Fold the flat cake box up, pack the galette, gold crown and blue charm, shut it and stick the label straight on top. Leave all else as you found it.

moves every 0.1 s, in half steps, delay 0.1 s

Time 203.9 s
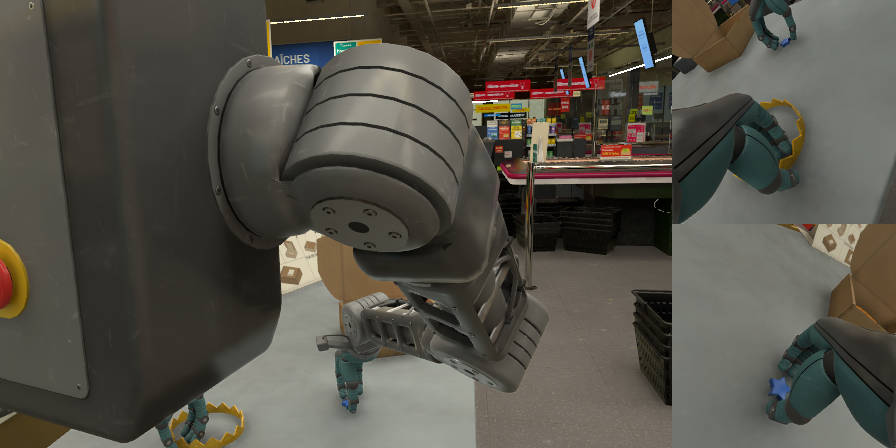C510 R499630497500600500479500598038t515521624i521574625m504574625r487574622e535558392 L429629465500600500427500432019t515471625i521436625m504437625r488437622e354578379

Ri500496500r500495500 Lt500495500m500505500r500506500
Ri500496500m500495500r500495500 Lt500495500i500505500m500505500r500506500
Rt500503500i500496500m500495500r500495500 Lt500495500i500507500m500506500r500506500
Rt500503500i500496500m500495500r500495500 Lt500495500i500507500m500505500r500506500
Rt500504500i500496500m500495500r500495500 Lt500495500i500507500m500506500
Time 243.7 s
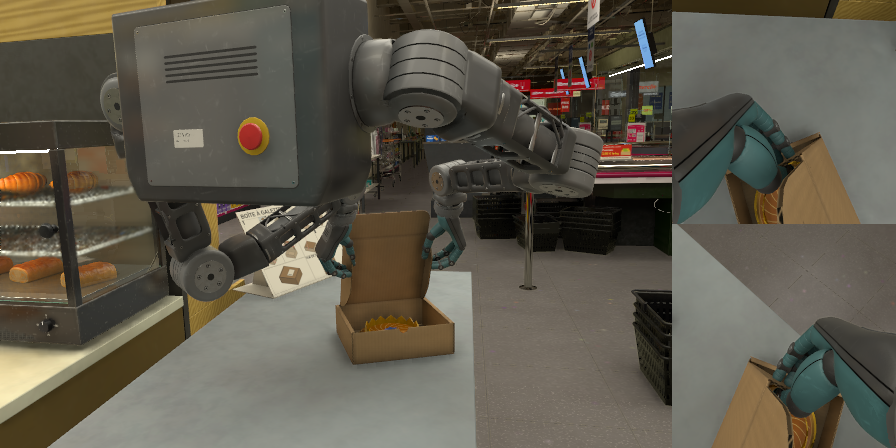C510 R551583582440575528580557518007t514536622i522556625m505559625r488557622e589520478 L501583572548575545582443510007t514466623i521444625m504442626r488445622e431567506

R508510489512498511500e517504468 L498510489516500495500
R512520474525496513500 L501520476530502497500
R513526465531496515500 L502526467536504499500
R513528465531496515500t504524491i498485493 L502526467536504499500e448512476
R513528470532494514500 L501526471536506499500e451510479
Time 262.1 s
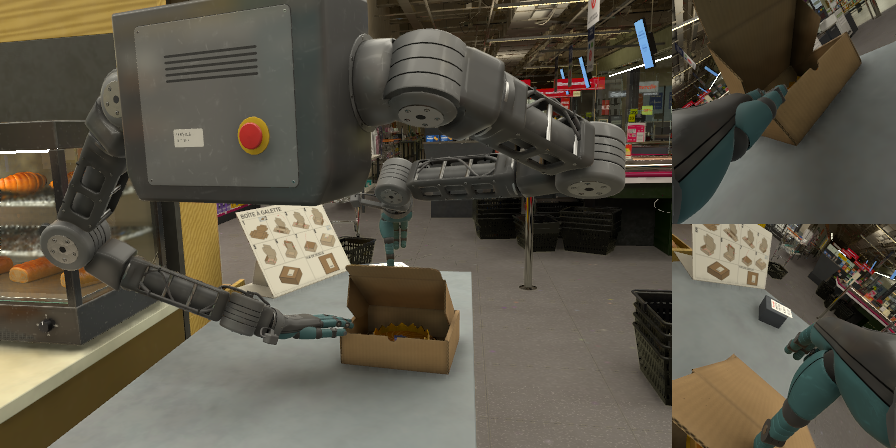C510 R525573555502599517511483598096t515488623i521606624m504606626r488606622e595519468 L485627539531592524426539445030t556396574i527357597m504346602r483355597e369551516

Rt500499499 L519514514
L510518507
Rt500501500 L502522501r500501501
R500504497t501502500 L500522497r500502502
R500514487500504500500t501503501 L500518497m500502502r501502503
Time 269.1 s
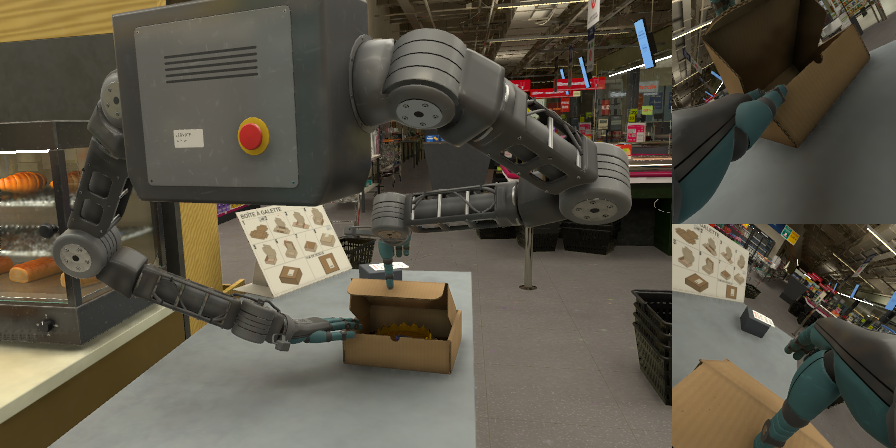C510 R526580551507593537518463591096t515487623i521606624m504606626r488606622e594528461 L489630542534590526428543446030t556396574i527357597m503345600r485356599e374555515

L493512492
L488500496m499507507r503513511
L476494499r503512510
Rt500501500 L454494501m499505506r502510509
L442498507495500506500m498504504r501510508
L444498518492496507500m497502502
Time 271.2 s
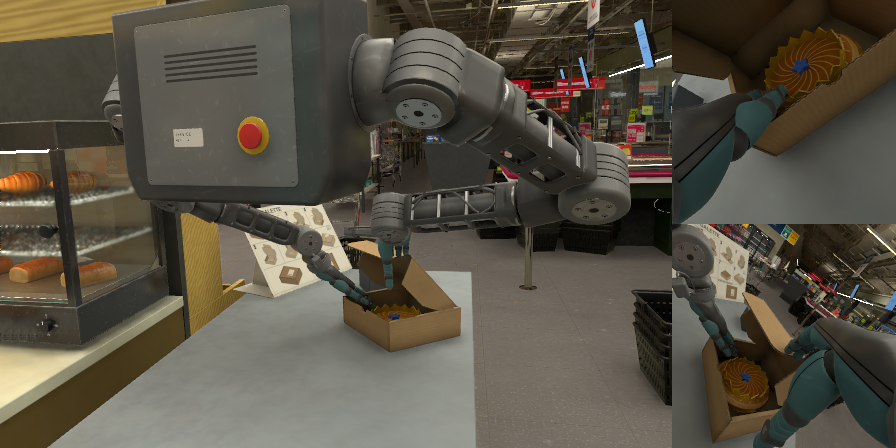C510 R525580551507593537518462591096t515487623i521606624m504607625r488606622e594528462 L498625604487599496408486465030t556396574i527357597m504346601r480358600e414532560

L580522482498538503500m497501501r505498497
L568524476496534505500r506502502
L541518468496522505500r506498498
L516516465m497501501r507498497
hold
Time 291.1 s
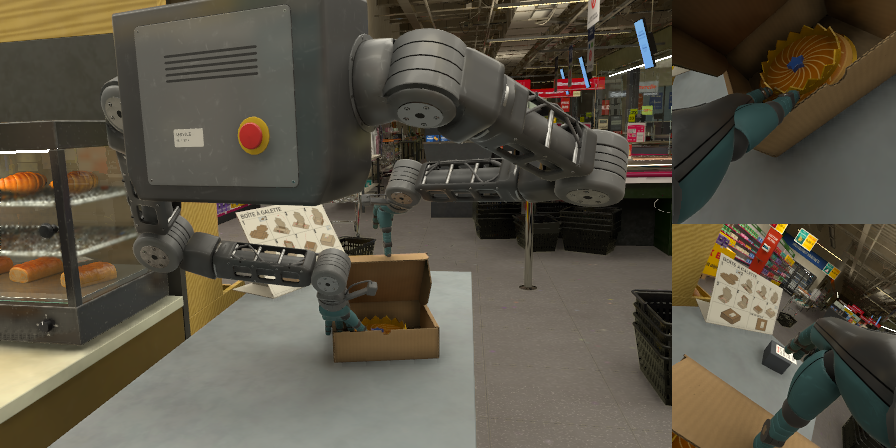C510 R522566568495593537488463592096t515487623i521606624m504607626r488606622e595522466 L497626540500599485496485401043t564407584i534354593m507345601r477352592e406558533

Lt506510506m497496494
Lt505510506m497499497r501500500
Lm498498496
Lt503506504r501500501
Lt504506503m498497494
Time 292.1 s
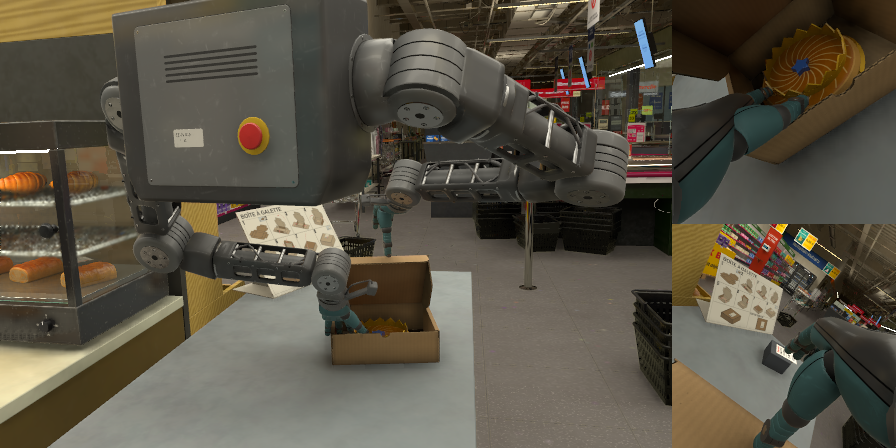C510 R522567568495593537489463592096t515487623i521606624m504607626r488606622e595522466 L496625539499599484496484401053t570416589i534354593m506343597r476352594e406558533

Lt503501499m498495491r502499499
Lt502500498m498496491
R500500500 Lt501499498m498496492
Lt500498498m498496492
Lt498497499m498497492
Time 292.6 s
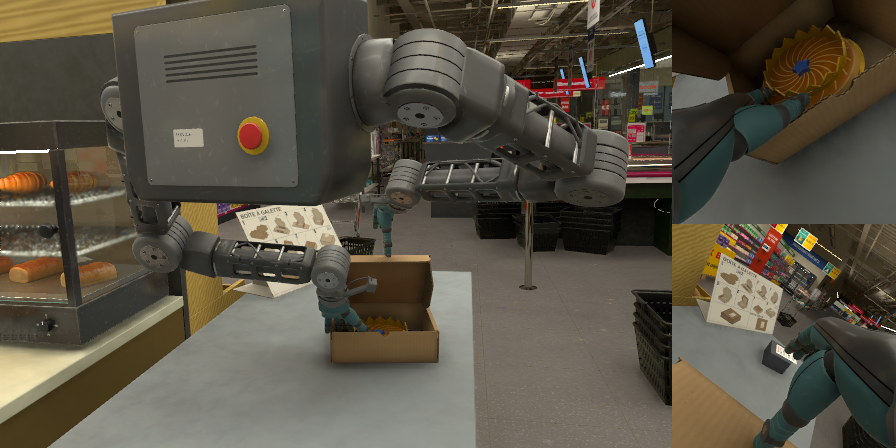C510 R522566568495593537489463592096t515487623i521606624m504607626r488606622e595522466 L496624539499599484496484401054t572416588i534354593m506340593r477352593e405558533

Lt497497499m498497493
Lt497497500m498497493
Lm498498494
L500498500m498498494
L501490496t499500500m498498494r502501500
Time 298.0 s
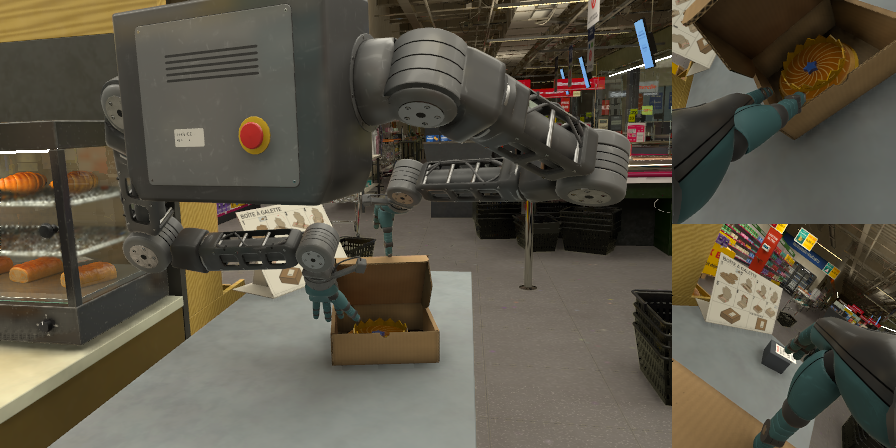C510 R522566568496593537489463592096t515487623i521606624m504607626r488606622e595522466 L487610526499599484497484401048t569413587i534354593m505346601r478352593e398557532

L433512550502498501500e429462512
L456514577e453462520
L470516595503500500500e468464523
L478516601504500498500e475468524
L479516602503502500500e483472522
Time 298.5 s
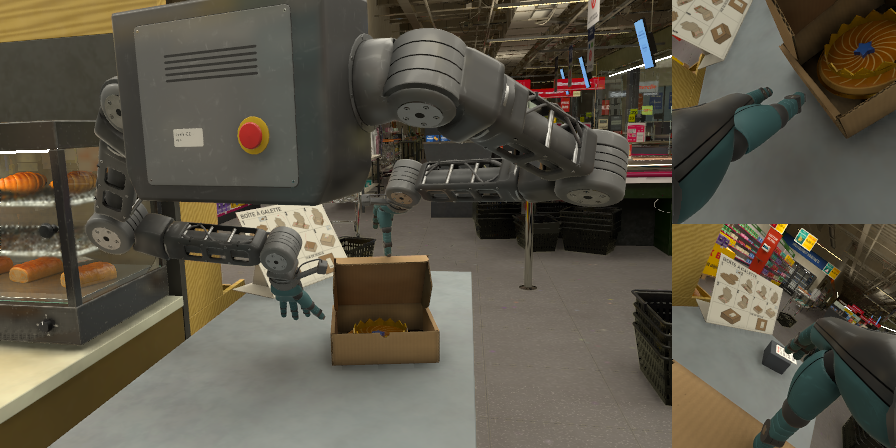C510 R522566568495593537489463592096t515487623i521606624m504607626r488606622e595522466 L470615545500599486498486401048t569413587i534354593m505346601r477352593e379545538

L485514601503506500500e488472523
L489514599502518501500
L494514595499528502500
L497514595497534500500
L500514594498536499500
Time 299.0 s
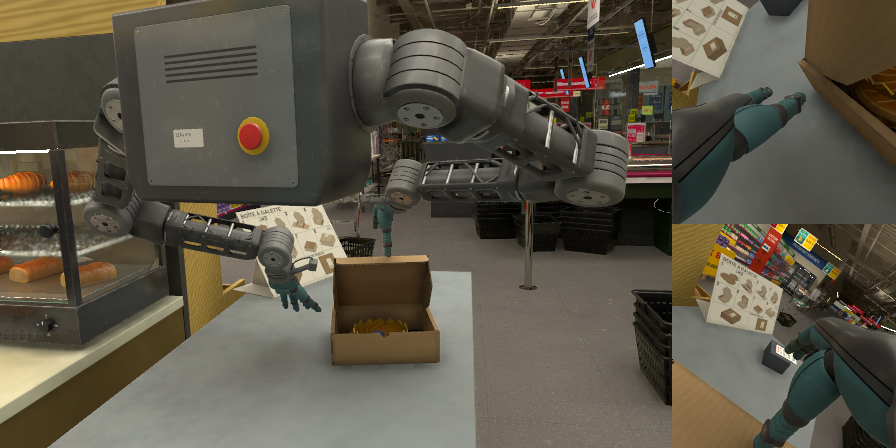C510 R522566568496593537489463592096t515487623i521606624m504607626r488606622e595522466 L467619571497599486483486402048t569413587i534354593m505346601r477352593e378538544

L500512594498536499500
L502512591497536500500e517476530
L508512583499536502500e526480532
L516512572500536500500
L534512548500536500500
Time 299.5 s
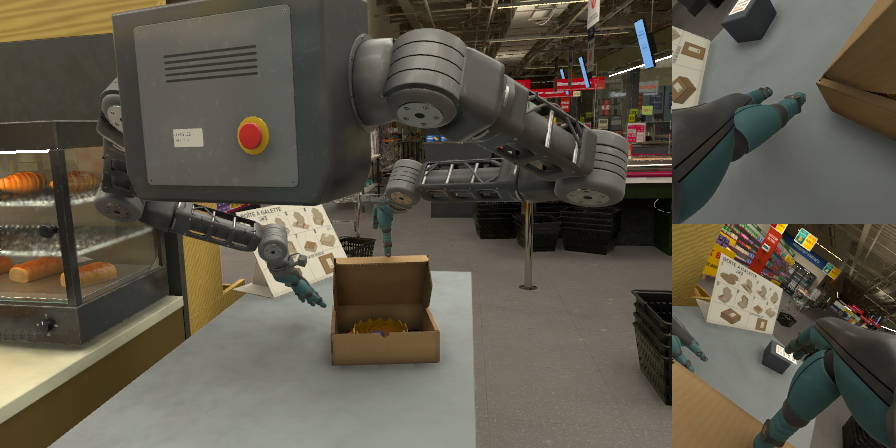C510 R522566568496593537489463592096t515487623i521606624m504607626r488606622e595522466 L468622593492599486455484412048t569413587i534354593m505346601r477352593e381533550

L549508529500536500500
L558506519500538500500
L557508517500538500500
R495500496 L557508517501536498500
R492500491 L556506515501534498500
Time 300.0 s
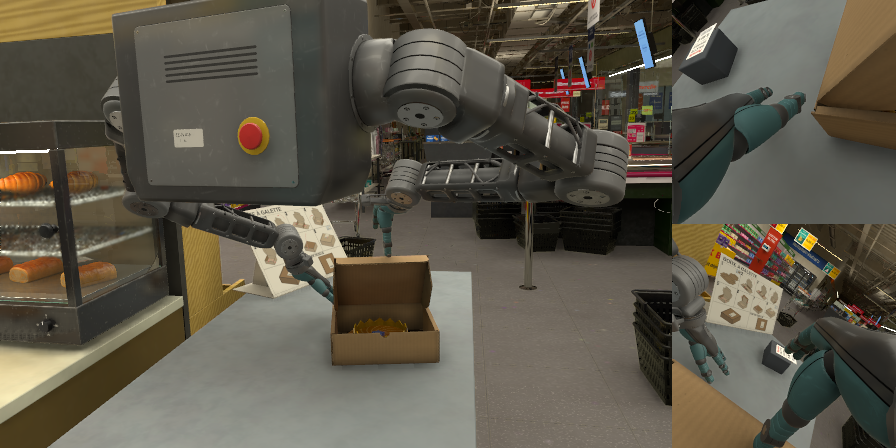C510 R522566568496593537489463592096t515487623i521606624m504607626r488606622e595522466 L482625602488599490425484435048t569413587i534354593m505346601r477352593e397533557

R490500487 L550506507500530500500
R488498489 L540504500500524500500
R487498488 L529502491
R488500489 L518500486500504500500
R493500492 L510502487
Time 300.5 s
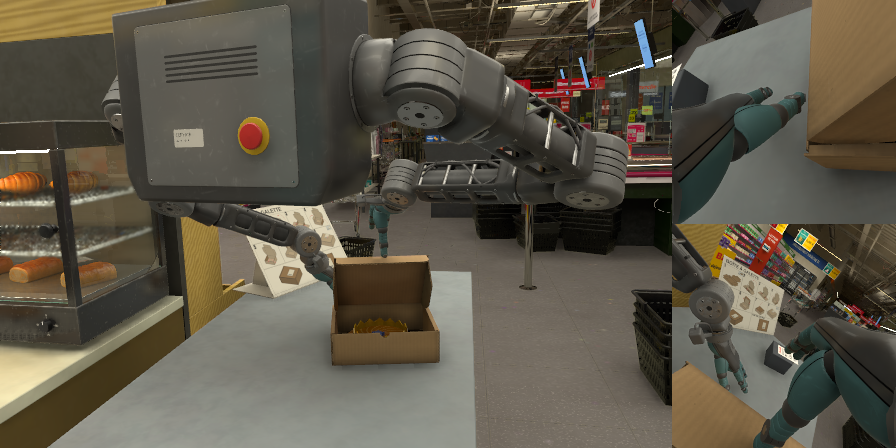C510 R519566565496593537488463592096t515487623i521606624m504607626r488606622e594524466 L493626603487599493414485452048t569412587i534354593m505346601r477352593e406534558

hold
L500500500
hold
hold
hold
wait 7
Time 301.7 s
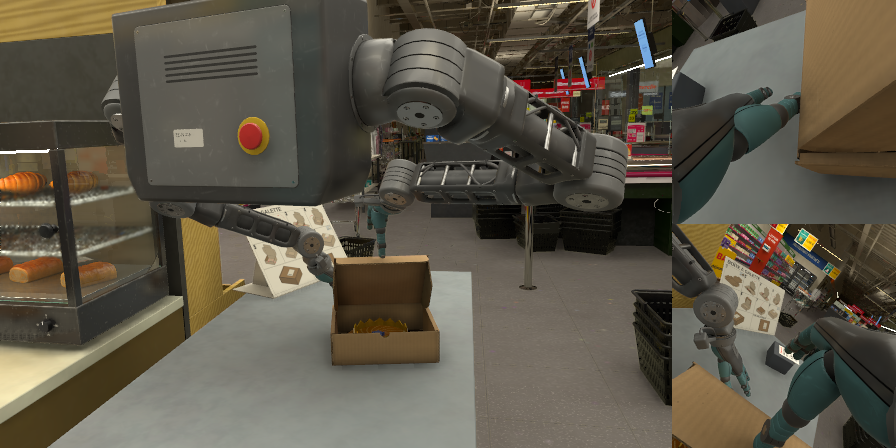C510 R518566564495593537489463592096t515487623i521606624m504607626r488606622e594524466 L494626602486599492414484452048t569412587i534354593m505346601r477352593e407534558

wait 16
R484510495 L510500500
R470518490 L518500499e516496505
R474526485 L514500498
R488528483 L506500499
R494532481
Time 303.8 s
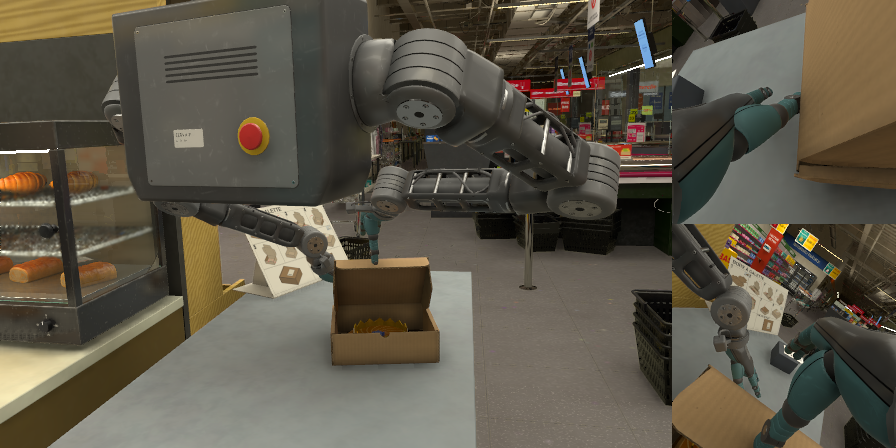C510 R514571562496593537488463592096t515487623i521606624m504607626r488606622e592528466 L496626601486599492414484452047t569412587i534354593m505346601r477352593e409534559

R497534480t500501500e500510487
R500534483
R501534486
R500536490t501501501
R499536494
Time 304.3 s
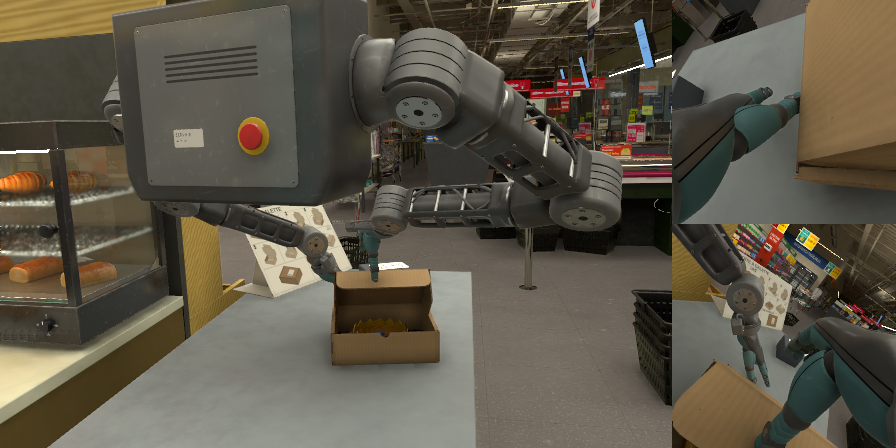C510 R514580557496593537489463592096t514487622i521606624m504607626r488606622e591531462 L496626601486599492414484452047t568412587i534354593m505346601r477352593e409534559

R500536500t502502501
R500538503
R499538504
R498536506t501505501
R500534507e490510503
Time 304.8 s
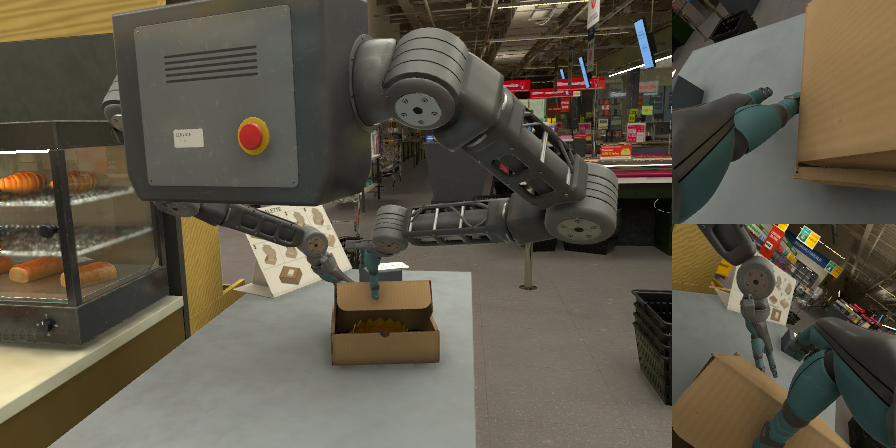C510 R513589558496593536488463592096t515484622i521606624m504607626r488606622e589536461 L496626601486599492414484452047t568412586i534354593m505346601r477352593e409534559

R501532508t501507502
R500530510 Lt502501500
R498530509t500507502
R500518507t500509502 Lt503502500
R501506506t500509502
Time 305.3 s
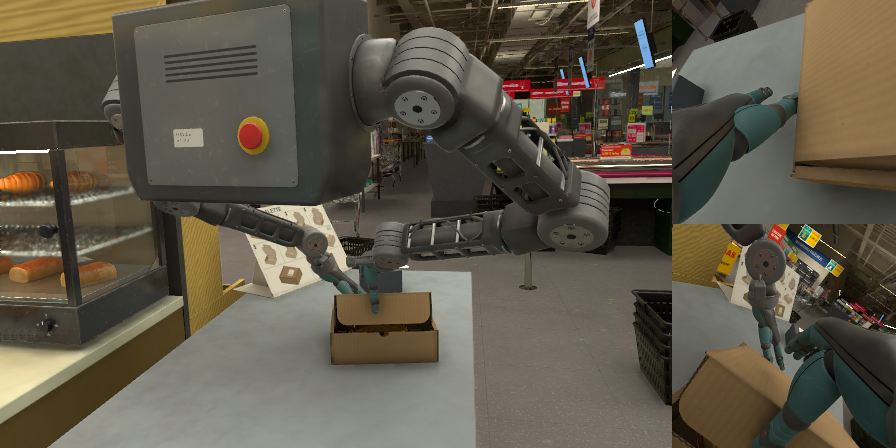C510 R513597559496593536488464592096t516485622i521606624m504607626r488606622e587538462 L496626602486599492414484452046t567411586i534354593m505346601r477352593e409534559

Rt500508502 Lt504503500
Rt499505501 Lt505504501
hold
Lt506504501
Lt506504501
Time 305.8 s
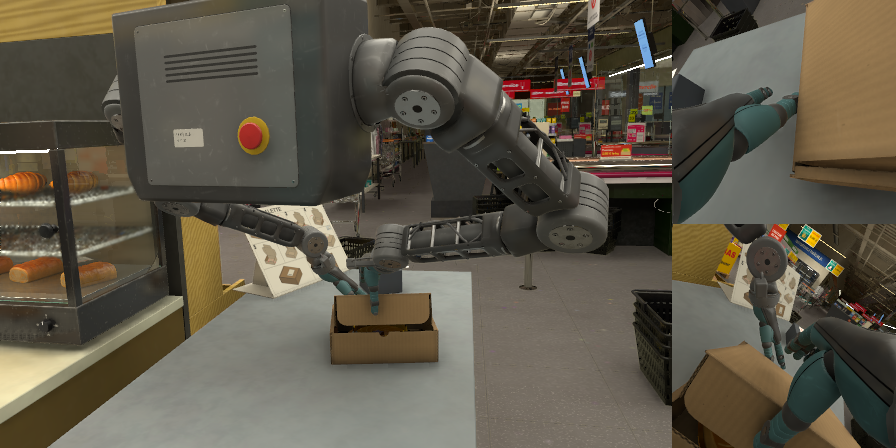C510 R513597559495593536488464592096t516489623i521606624m504607626r488606622e586538462 L496626602486599492414484451047t568412587i534354593m505346601r477352593e409534559

hold
hold
Rt499503500 Lt505504500
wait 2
Rt499504501
hold
Lt506505500
hold
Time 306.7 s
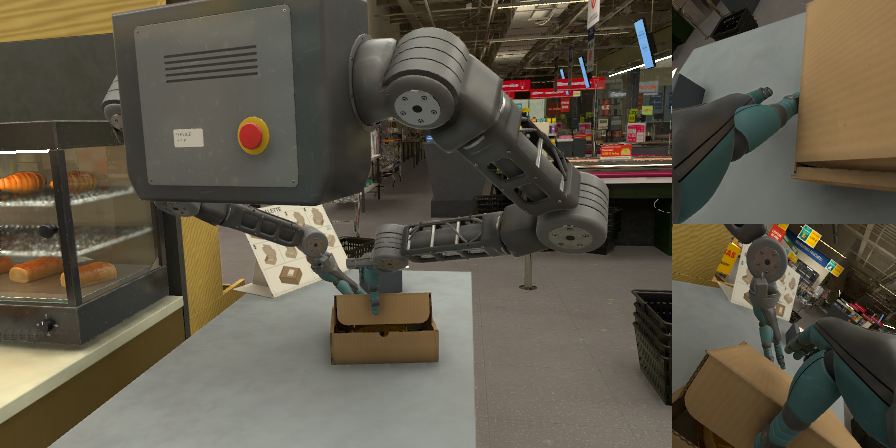C510 R513597559495593536488463592096t515487622i521606624m504607626r488606622e586538462 L496626602486599492414484451047t568412587i534354593m505346601r477352593e409534559

hold
Lt506504500
Lt505503500
hold
Lt505503500
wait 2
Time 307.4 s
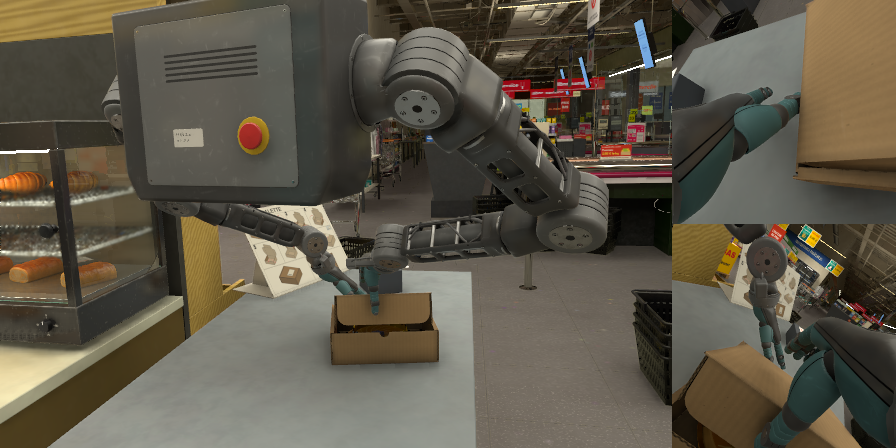C510 R513597559495593536488463592096t515488622i521606624m504607626r488606622e586538462 L496626602486599492414484451048t569413587i534354593m505346601r477352593e409534559

hold
Rt500504501
hold
Lt503502499
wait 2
R502504501
R500514497
R499522494
R498524493
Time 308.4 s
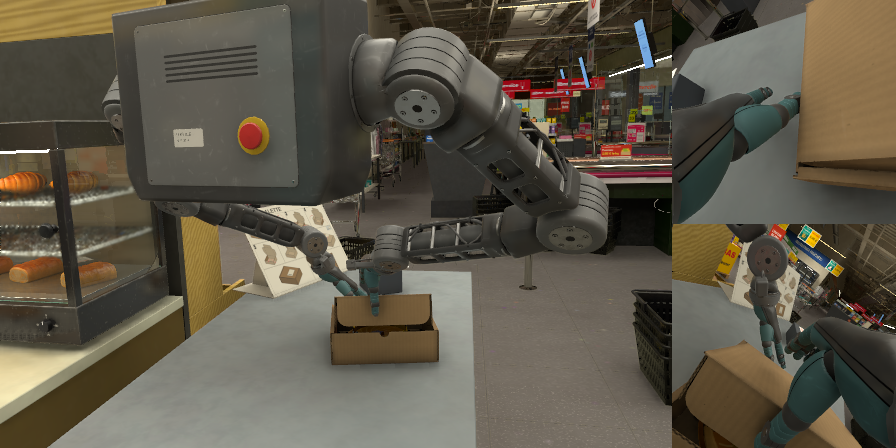C510 R513599558496593536488463592096t515489623i521606624m504607626r488606622e586540461 L496626602486599492414484451047t568412586i534354593m505346601r477352593e409534559

R499524494
R499524494502502501500t501503501
R500522497
R500520497t502503501e496506499
R500514500
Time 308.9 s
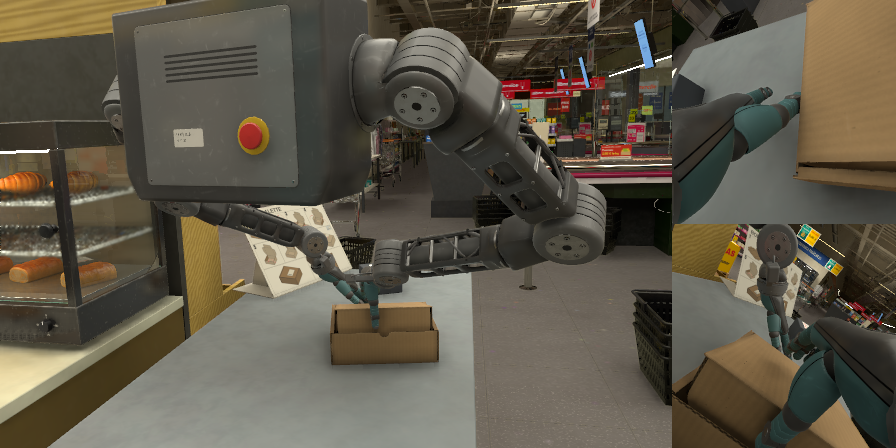C510 R513605556496593536489463592096t514488622i521606624m504607626r488606622e584542459 L496626602486599492414484451047t569412586i534354593m505346601r477352593e409534559

hold
R499500502t502505501 Lt504502501
hold
hold
hold
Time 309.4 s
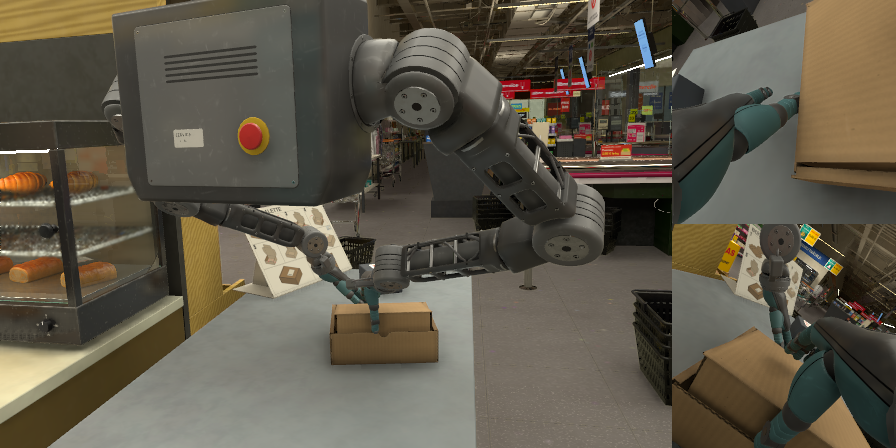C510 R513607556496593536489463592096t516489623i521606624m504607626r488606622e584542459 L496626602486599492414484451047t569412587i534354593m505346601r477352593e409534559

hold
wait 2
R498504503487500498500
R498510503474500495500 Lt504503500
R497510500471500496500 Lt504503500
R498510493472500497500 Lt504503500
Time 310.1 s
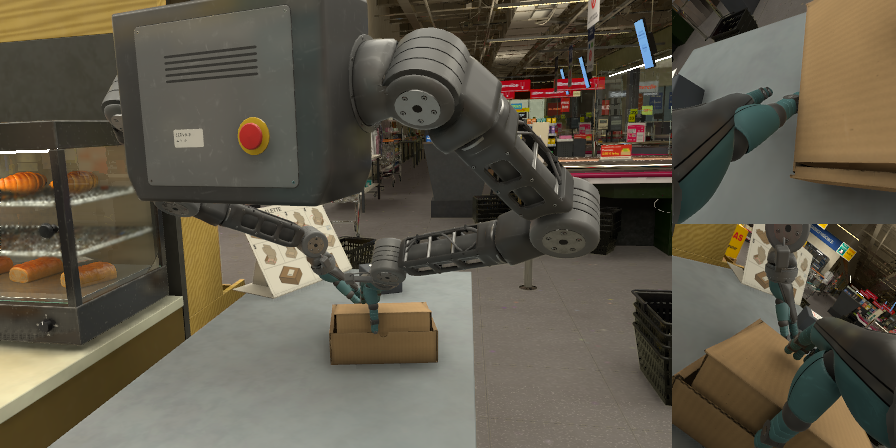C510 R513609556498597522489478597096t516491623i521606624m504607626r488606622e584539465 L496626602486599492414484451048t570413587i534354593m505346601r477352593e409534559

R497512490475500497500 Lt503503500
R500514490477500498500t500499500
R500516490477500498500t499497500 Lt501501500
R500514493480500497500t499496500m500498500
Rm500496501 Lt499499500
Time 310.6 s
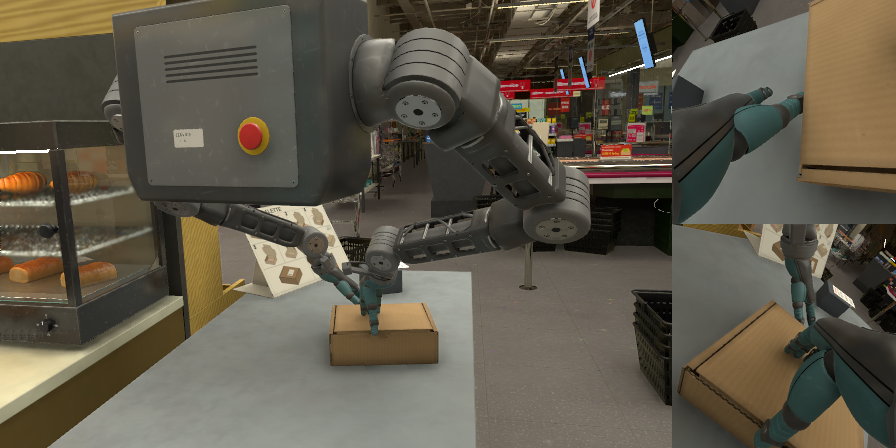C510 R513612553500600502488498599096t516489623i521606624m504610625r488606622e583536472 L496626601486599492414484452050t572415587i534354593m505346601r477352593e409534559

R500506497496500499500m500495501 Lt497498500
Rm500495501 Lt497498500
Rm500494501
Rm500493501 Lt499499500
hold
Rm500493502
Rm500492502
hold
Rm500492502
Rm500492502
Rm500492502
Rm500491502
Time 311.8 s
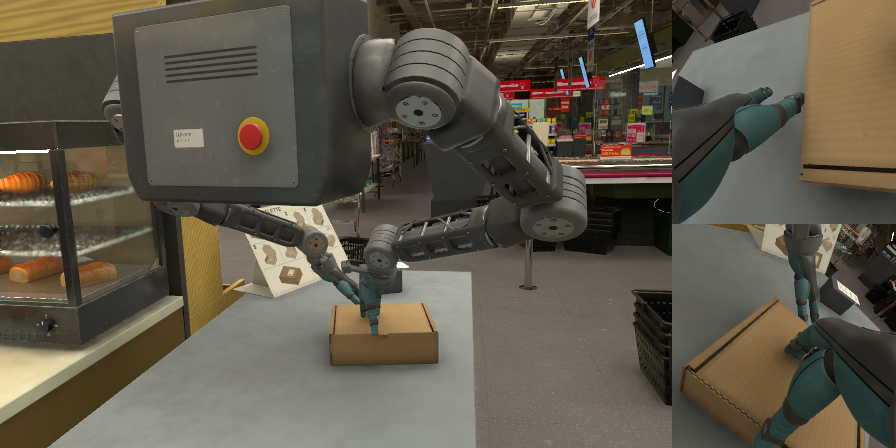C510 R513612553500600502488498599096t515488623i521606624m504607625r488606622e583536472 L496626602486599492414484452048t569413587i534354593m505346601r477352593e409534559

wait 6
Rm500492501
hold
Rm500492501
hold
hold
R500496490 L499486512
R500486487 L499468524498498499500
R500474490e512484501 L507456528493492492500
R505468494m500505500 L513456522490484487500
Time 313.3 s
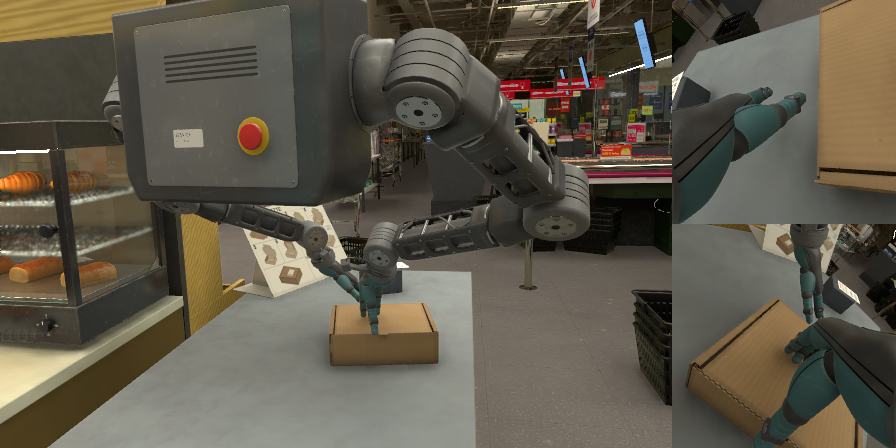C510 R512609551500600501488499599096t515488623i521606624m504599626r488606622e584535472 L497620605489599490415485450048t569413587i534354593m505346601r477352593e409532560

R513464492m500507499 L520454517489476484500
R519462492502500501500 L522454514488472483500
R525458493504500501500m500503499 L524454515486472482500
R529456494506500499500 L521454515485472484500
R530456493504500501500 L522454514485474484500
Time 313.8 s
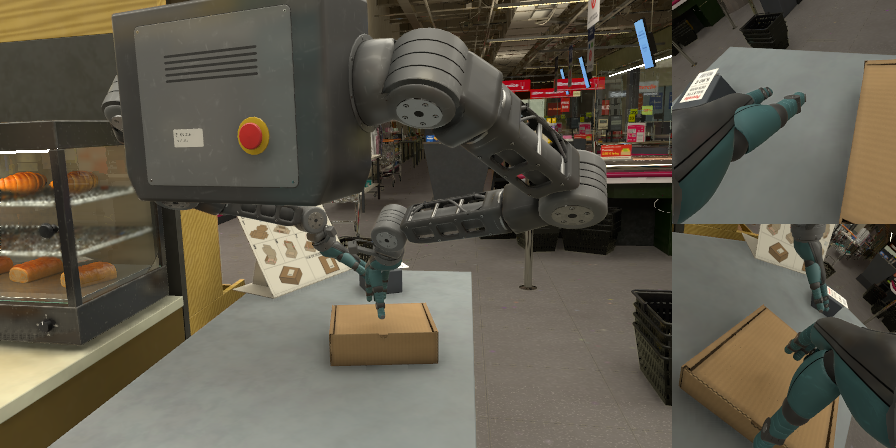C510 R518598549500600503489497599096t515488623i521606624m504606625r488606622e590529468 L503608609507597477427490432048t569413587i534354593m505346601r477352593e407530561

R530456493504500501500 L522454514486474482500
R532456494504500501500e527468477 L523454512486472482500
R532456494504500501500e527466477 L522454511486472482500
R532456494504500501500 L523454512486472482500
R529458494504500501500 L520458513488474483500
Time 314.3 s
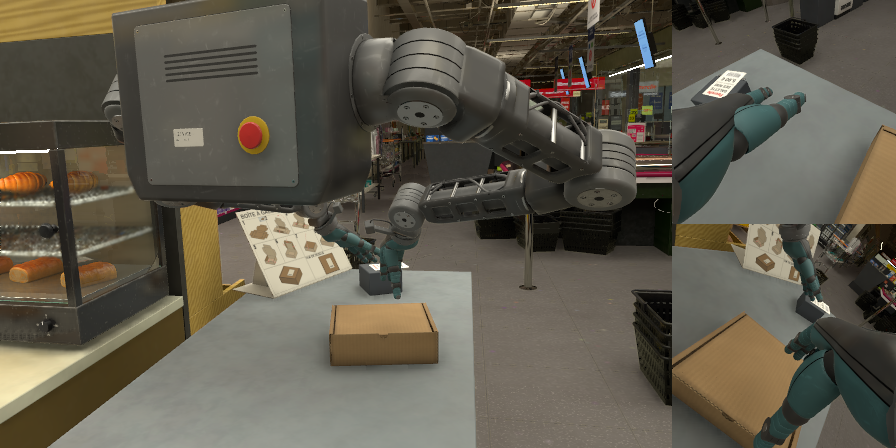C510 R525588547499600507488493599096t515488623i521606624m504606625r488606622e596523462 L510596612527591469443490419048t569413587i534354593m505346601r477352593e406529561

R518474496 L511474508493484490500
hold
hold
R500500500
hold
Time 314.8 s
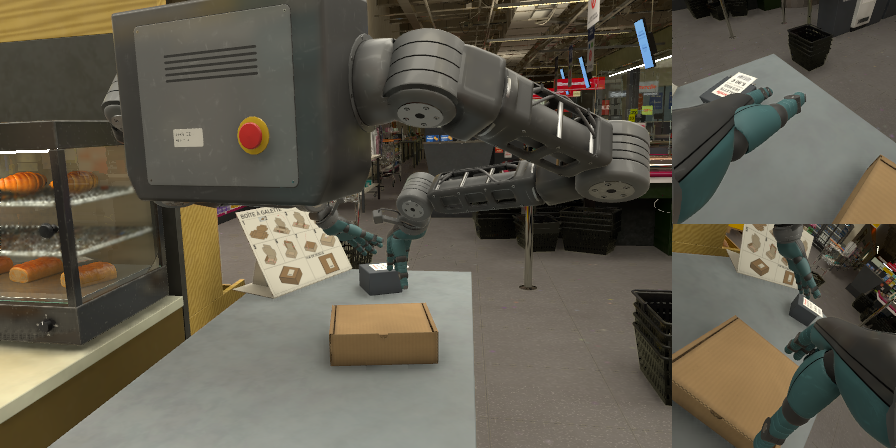C510 R529583547499600509488491599096t515488623i521606624m504606625r488606622e599519458 L512591613536588468450489414048t569413587i534354593m505346601r477352593e406529561

Lt504509506i498505506m500499499
Lt502538524i494513515m500508508r502505507
Lt481570537i489529526m499529520r505519518
Lt448585530i489530523m499538521r508529523
Lt446567515m499536514r508529518
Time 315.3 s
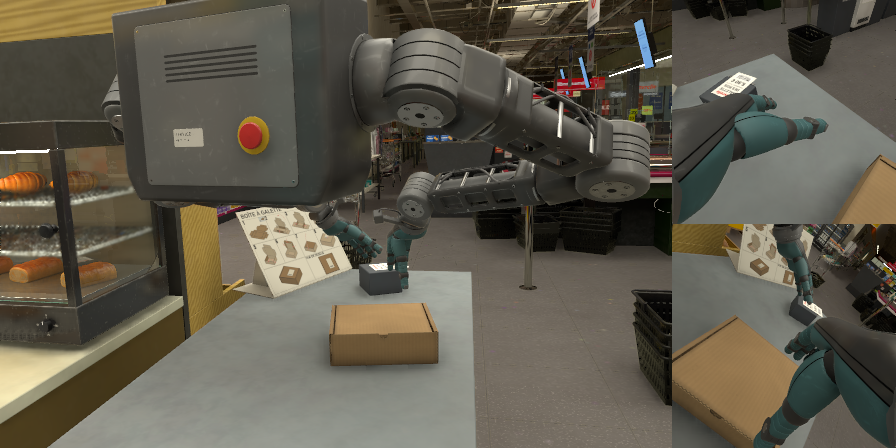C510 R529583547499600508489491599096t515488623i521606624m504606625r488606622e599519458 L512591613536588468450489414084t555474623i524378617m505371620r482369610e406529561

Li497516508m499521506r505522511
Lt485515497m500511502r502514505
Lt494505498
R505498496500502500500t500505501i500492501m500494500r500494500 L503498500498498499500t497493501i500506502m500508500r500509501
R536486485504506501500t500511501i500484501m500488500r500488500 L511490498493490492500t498485501i500515501m500513500r500514501e500496503
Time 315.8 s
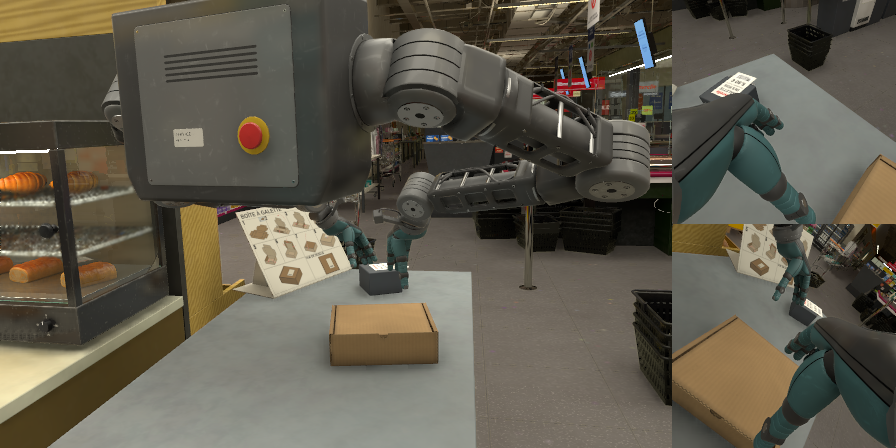C510 R529583547499600509489491599096t515488623i521606624m504606625r488606622e599519458 L512591613536588468450489414096t516511623i521394624m504393625r487393621e406529561

R570472472508510499500t500513501i500485501m500488500r500488500 L521480498488480486500t499485501i500515501m500512500r500513500
R589466464510514497500t500513500i500488500m500488500r500489500 L526476499486474482500t500489500i500511500m500512500r500512500
R586466464511514498500t500512500i500488500m500488500r500488500 L526476499486472482500t500490500i500510500m500512500r500512500
R586466464510514500500t499513500i500488500m500488500r500488500 L523476499485472484500t500489500i500511500m500512500r500513500
R586466464510512500500t500513500i500488500m500488500r500488500 L527476497486474482500t500488500i500511500m500512500r500512500
